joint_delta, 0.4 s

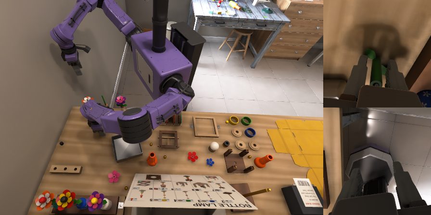R joints 152 51 38 118 -31 -93 86, 431 -239 203, 0 0 -100, -20 -98 0, 48. L joints 117 25 49 111 -55 -66 69, 437 91 26, 0 0 -100, -36 -93 0, 31. Torso joints 649. Base. Camera 382 580 833, -32 -49 -81, -87 48 5

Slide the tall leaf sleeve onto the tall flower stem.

R498499501499499502500500 L500500500500501500500479 B500500500
